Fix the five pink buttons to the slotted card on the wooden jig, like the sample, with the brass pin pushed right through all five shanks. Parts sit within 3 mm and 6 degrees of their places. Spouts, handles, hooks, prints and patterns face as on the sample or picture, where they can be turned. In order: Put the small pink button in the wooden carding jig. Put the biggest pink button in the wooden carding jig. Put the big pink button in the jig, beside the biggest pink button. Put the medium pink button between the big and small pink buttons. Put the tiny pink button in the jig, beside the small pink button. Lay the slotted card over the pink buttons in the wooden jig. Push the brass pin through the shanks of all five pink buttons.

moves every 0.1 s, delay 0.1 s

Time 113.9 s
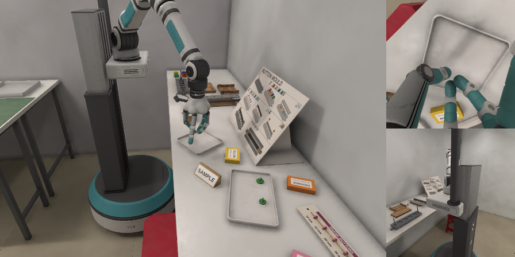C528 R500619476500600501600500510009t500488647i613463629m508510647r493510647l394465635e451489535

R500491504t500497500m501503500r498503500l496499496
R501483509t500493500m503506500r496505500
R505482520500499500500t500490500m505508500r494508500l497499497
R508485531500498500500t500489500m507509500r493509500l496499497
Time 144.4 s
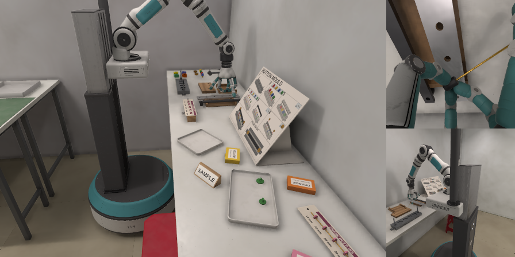C528 R546622601504600494583500555009t500487632i607465634m507510631r493510632l393465634e473486596

R499492499506500504500
R499494499
R500497499501500501500
hold
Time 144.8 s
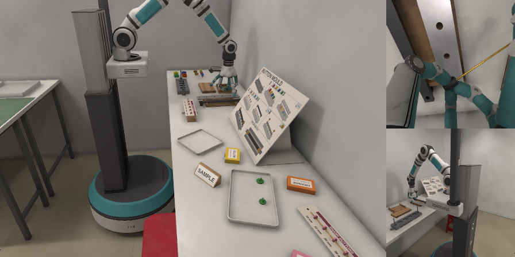C528 R546620601500600500583500555009t500487632i607465634m507510631r493510632l393465634e473486594

hold
R499494499
R498489497
R495486489
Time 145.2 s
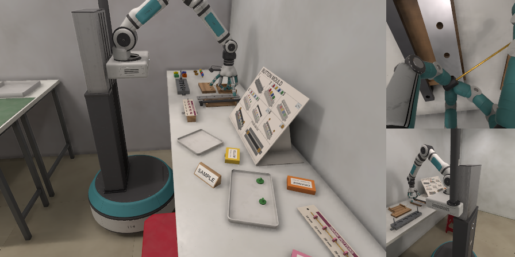C528 R546619601500600500583500555009t500487632i607465634m507510631r493510632l393465634e473486594

R492486480500501500500
R489489469501502500500
R486492461501503501500
R483495454501504501500
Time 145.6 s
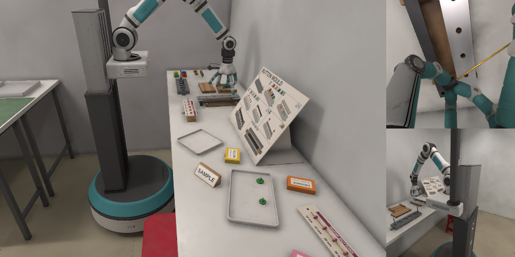C528 R542614589500600501585500553009t500487632i607465634m507510631r493510632l393465634e468480588

R481497450501504501500
R480498448501505501500
R481499448501506501500
R481500448502507501500
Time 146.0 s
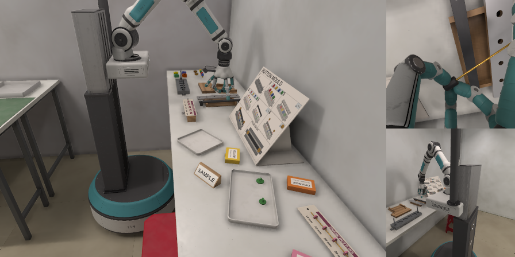C528 R534613568499600503589500546009t500487632i607465634m507510631r493510632l393465634e464478578

R481500449502507501500
R481500449502507501500
R481500449501507501500
R481500448501507501500
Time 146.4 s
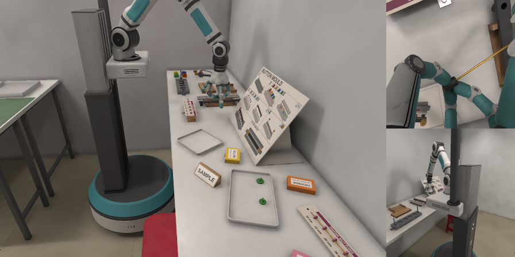C528 R527614548498600506593500538009t500487632i607465634m507510631r493510632l393465634e462477570

R480500448502506501500
R480500449502506501500
R480500449502507501500
R481500449501507501500
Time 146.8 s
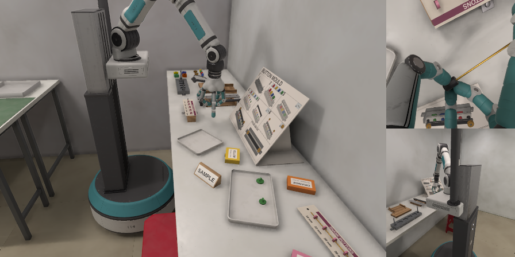C528 R517614523497599510596500527009t500487632i607465634m507510631r493510632l393465634e458480556

R481500449501507500500
R480500449501506500500
R480500449501506501500
R481502450501505501500
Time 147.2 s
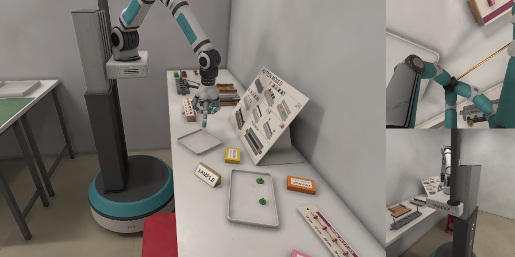C528 R509614501498599513598500518009t500487632i607465634m507510631r493510632l393465634e455484545

R481504451501504500500
R482506455501503500500
R485508462500502500500
R489512473500502500500
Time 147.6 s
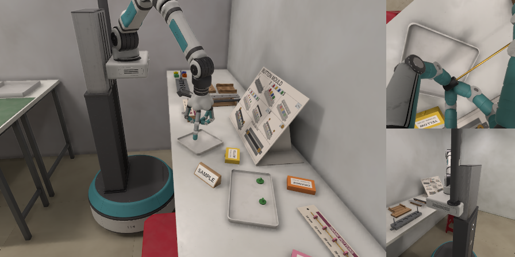C528 R502617482498599515599500513009t500487632i607465634m507510631r493510632l393465634e452491534

R493513483
R496508492
R498502498
hold
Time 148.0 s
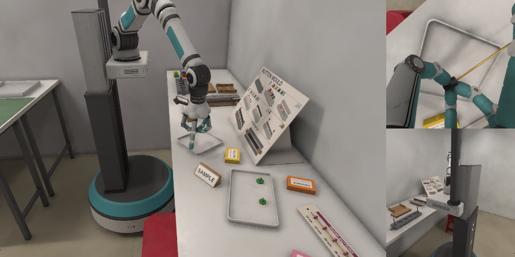C528 R500621477498599515599500512009t500487632i607465634m507510631r493510632l393465634e452495530

hold
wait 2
R500499502
R500499503
hold
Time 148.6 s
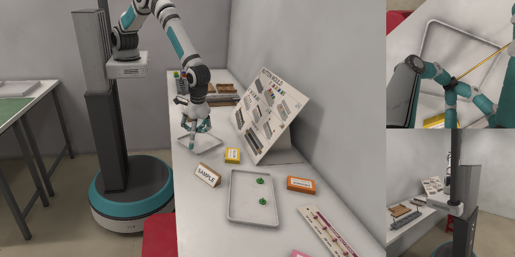C528 R500621477498599515599500512009t500487632i607465634m507510631r493510632l393465634e452495530

hold
hold
R499505502499500500500
R498510503498500500500
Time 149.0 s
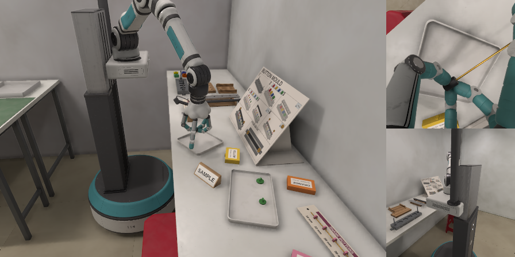C528 R500621477498599515599500512009t500487632i607465634m507510631r493510632l393465634e452495531

R498512503498500500500
R499509502498500499500
R499507502
R499505502
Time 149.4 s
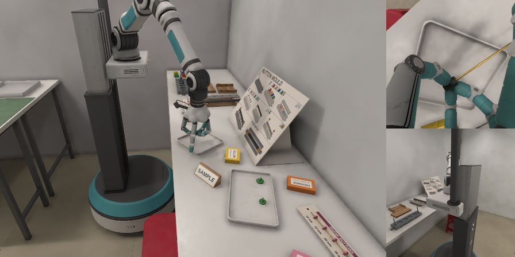C528 R500627478499599512599500512009t500487632i607465634m507510631r493510632l393465634e453496530

R499504503
R499503503
hold
R499500501
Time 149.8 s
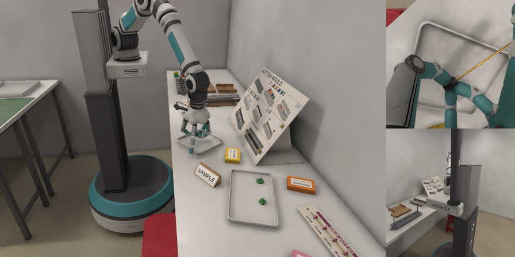C528 R500629479499599512599500512009t500487632i607465634m507510631r493510632l393465634e454497530

hold
hold
R499499501499500500500
R499499502
R499499502499500500500
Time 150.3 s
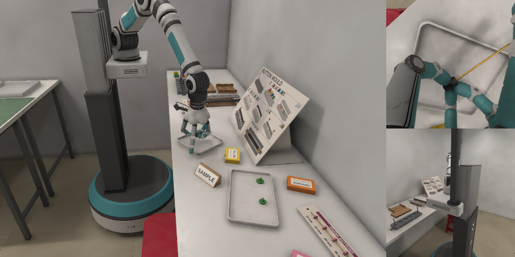C528 R500629479499599511599500512009t500487632i607465634m507510631r493510632l393465634e454497530

R499498502498500499500
R499498503
R499499503499500500500
hold
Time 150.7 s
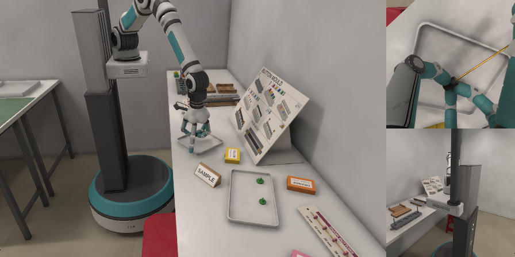C528 R500629480500600509599499512009t500487632i607465634m507510631r493510632l393465634e454496531

hold
hold
R499498500
R499498499499501500500
R499499498499502500500
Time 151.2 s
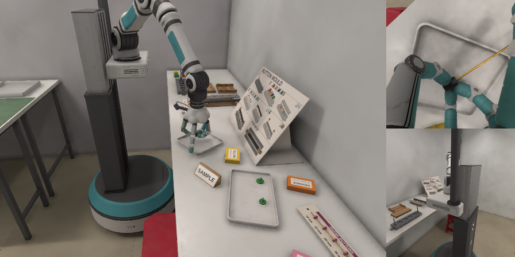C528 R500629480499600509599500512009t500487632i607465634m507510631r493510632l393465634e454496531

R499499498
hold
R499498500
hold
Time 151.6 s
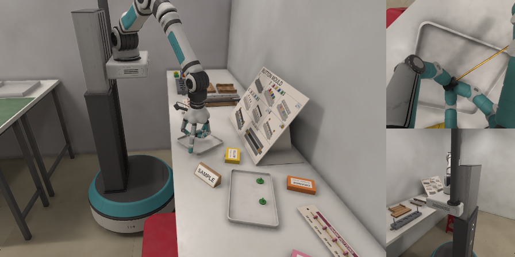C528 R500629479499600508599500510009t500487632i607465634m507510631r493510632l393465634e454496531

hold
R499499503
R499499505
R498499506
R498499507
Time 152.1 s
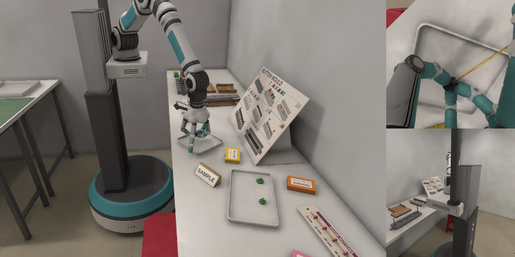C528 R500629480499600508599500510009t500487632i607465634m507510631r493510632l393465634e454495531

R498499509
R499499510
R499498511
R498499513
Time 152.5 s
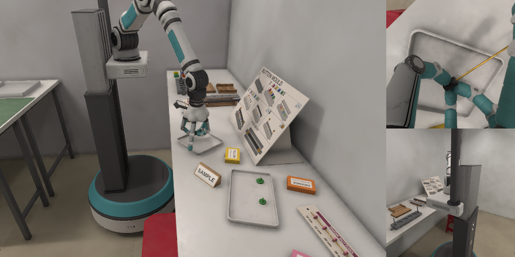C528 R500629484499600508599500510009t500487632i607465634m507510631r493510632l393465634e454493533

R497499513
R497499513
R498498513
R498499514
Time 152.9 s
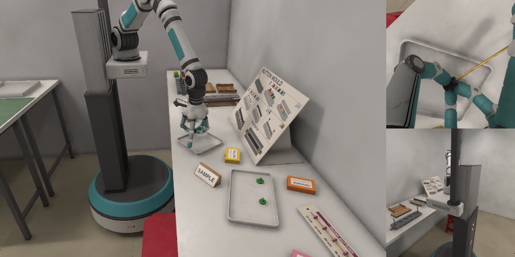C528 R499629489499600508599500510009t500487632i607465634m507510631r493510632l393465634e454491535

R498499513
R498499513
R497498513
R497499513
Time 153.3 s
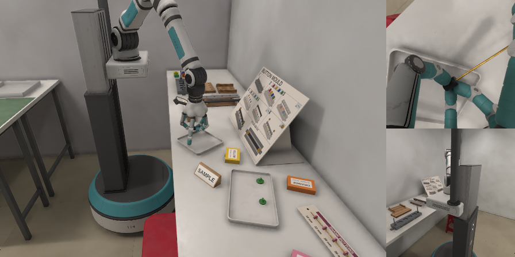C528 R498629494499600508599500510009t500487632i607465634m507510631r493510632l393465634e454489537

R498499513
R498499513
R498499513
R497499513
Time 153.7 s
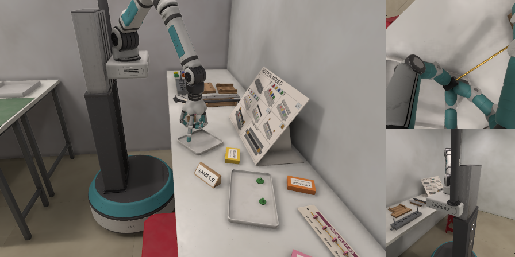C528 R498629499499600508599500510009t500487632i607465634m507510631r493510632l393465634e454487540

R497499513
R498499513
R498499514
R498499513
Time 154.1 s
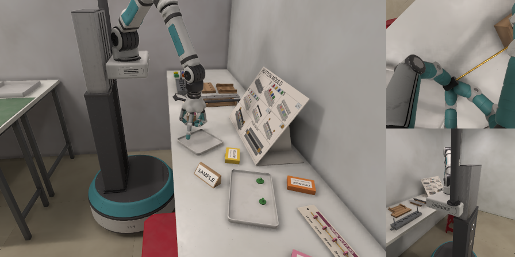C528 R497629505499600508599500510009t500487632i607465634m507510631r493510632l393465634e454485542

R497499513
R497499513
R498499513
R498499513
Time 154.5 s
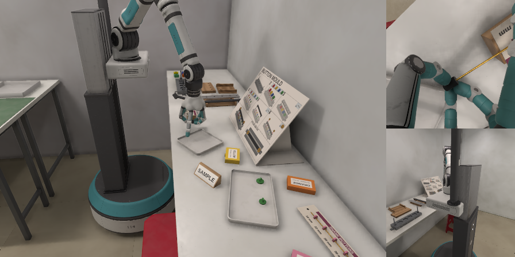C528 R496629511499600508599500510009t500487632i607465634m507510631r493510632l393465634e454483545

R498499513
R497499513
R498499513
R498499513
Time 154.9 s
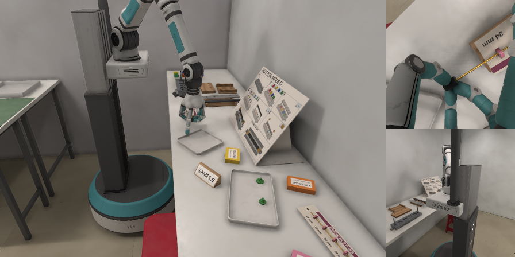C528 R496629516499600508599500510009t500487632i607465634m507510631r493510632l393465634e454482547

R498499512
R497499512
R497499512
R498499511
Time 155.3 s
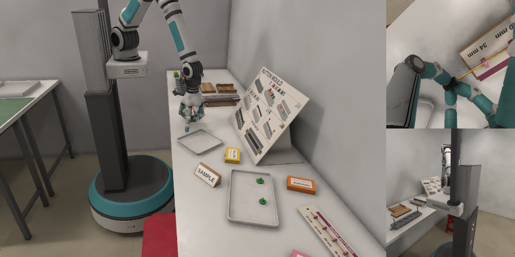C528 R495629521499600508599500510009t500487632i607465634m507510631r493510632l393465634e454480550

R498499509
R499499507
R499499504
hold
